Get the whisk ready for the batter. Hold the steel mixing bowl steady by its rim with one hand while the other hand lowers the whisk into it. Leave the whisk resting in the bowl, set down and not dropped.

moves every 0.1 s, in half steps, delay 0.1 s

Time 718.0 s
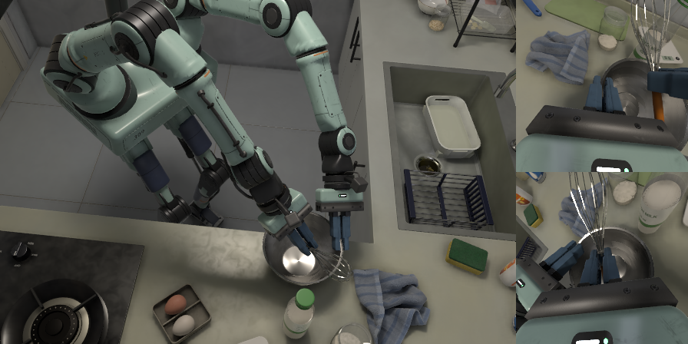C555 R537720352557573462428522435011e455627399 L553724357505555417401494490009e519648458

R509520486495504491500
R503508494
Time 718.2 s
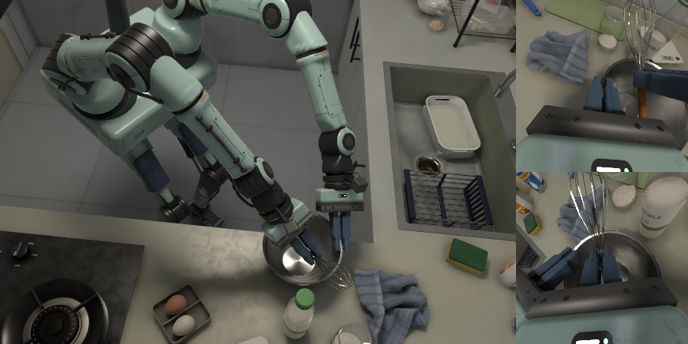C555 R538723350559570459427524436011e454630395 L553724357505555417401494490009e519648458

hold
hold
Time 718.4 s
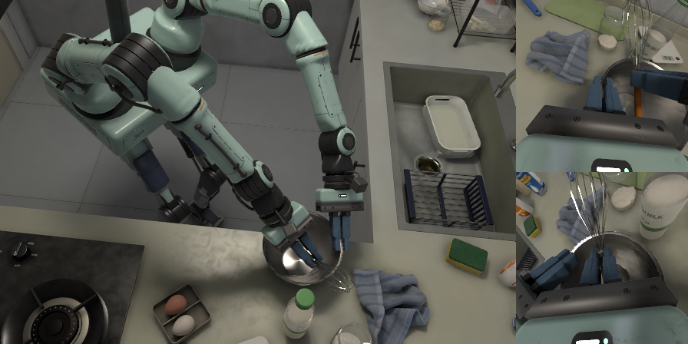C555 R538723349559569459427524436011e454631394 L553724357505555417401494490009e519648458

R499500499499500499500
R499502499497502497500
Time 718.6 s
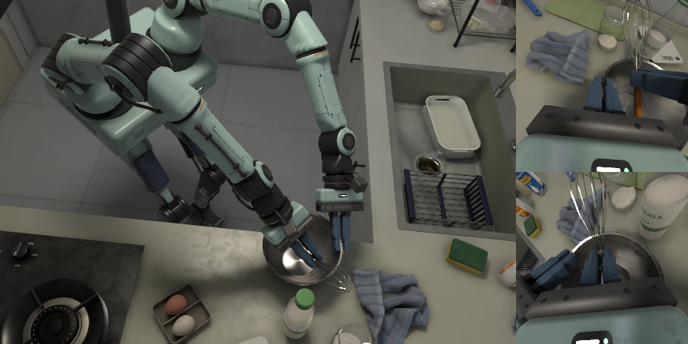C555 R538723349559569458427524436011e454631394 L553724357505555417401494490009e519648458

R499504499494504494500
R499506499
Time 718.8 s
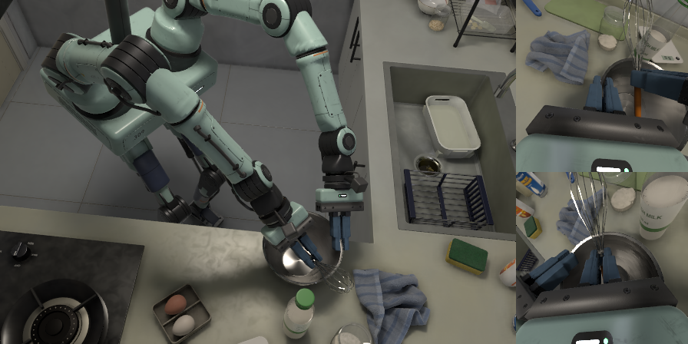C555 R538723349560567457427524436011e453631393 L553724357505555417401494490009e519648458

R499510499
R500512500499500499500
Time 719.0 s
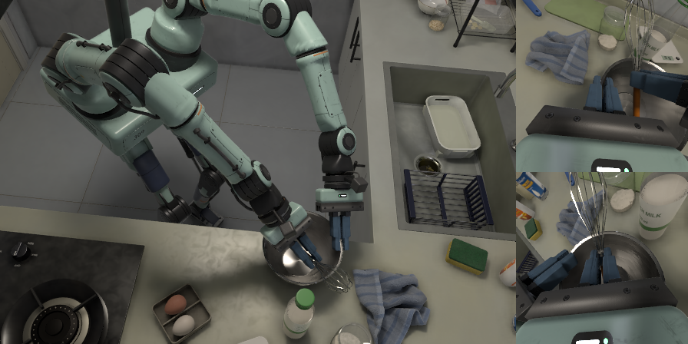C555 R538724349560566456427524437011e453632392 L553724357505555417401494490009e519648458

R501514501
R500512500
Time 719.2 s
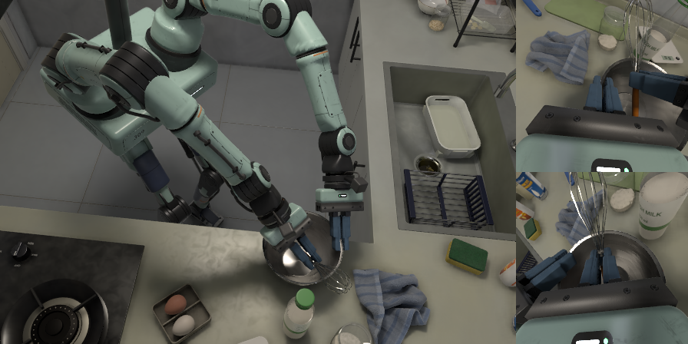C555 R538726349561566456427524436011e453633391 L553724357505555417401494490009e519648458

R500512500
R500510500
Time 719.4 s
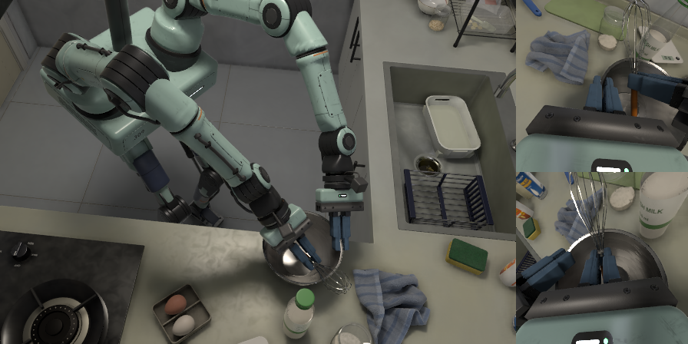C555 R538726349561566456427524436011e453634391 L553724357505555417401494490009e519648458

R500510500e496510487
R500510500
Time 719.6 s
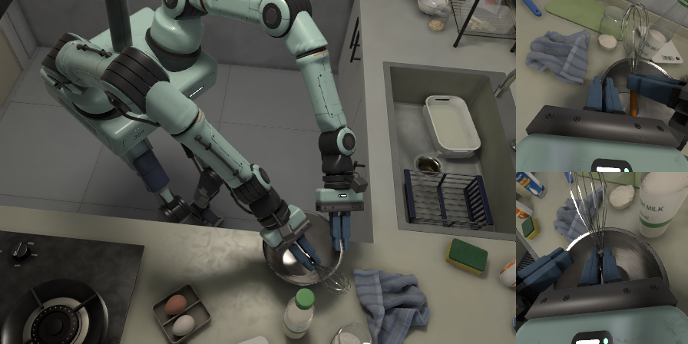C555 R538727349561566456427524436011e453635390 L553724357505555417401494490009e519648458

R499510499
R500500500 L500500500500500500500
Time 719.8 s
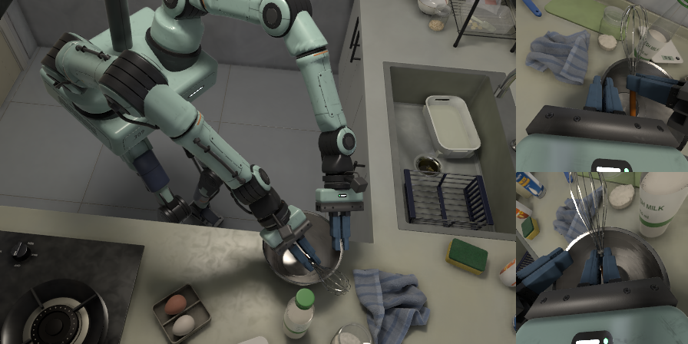C555 R538728349561566456427525437011e452635389 L553724357505555417401494490009e519648458

R500500500
hold
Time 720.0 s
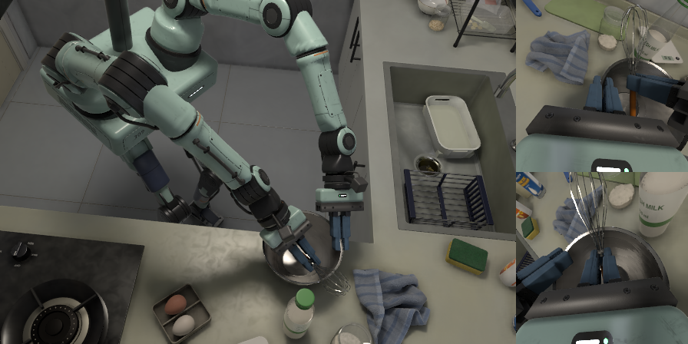C555 R538728349561566456427525437011e452635389 L553724357505555417401494490009e519648458

hold
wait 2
R500500500500500500516
